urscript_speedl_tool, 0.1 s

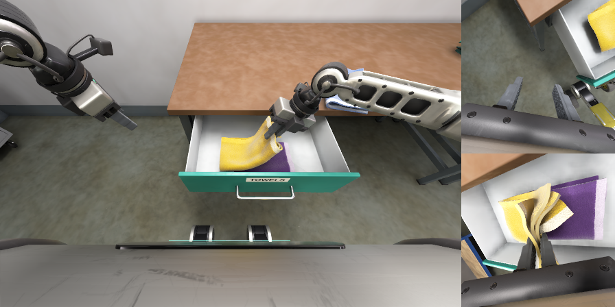R 127 386 309, -40 91 0, 91 40 0, 10. L -274 285 287, 7 97 25, 72 13 -68, 53. Base. Head 0 58. Camera 1178, 0 85 53, 100 0 0

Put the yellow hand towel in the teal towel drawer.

speedl(in_tool([-0.001, 0.082, 0.030, 0.00, 0.00, 0.00]), a=5) # right
rq_move(242) # right
speedl(in_tool([0.000, 0.000, 0.000, 0.00, 0.00, 0.00]), a=5) # left
rq_move(131) # left
set_base([0.000, 0.000, 0.00])
set_head([0.00, 0.00])
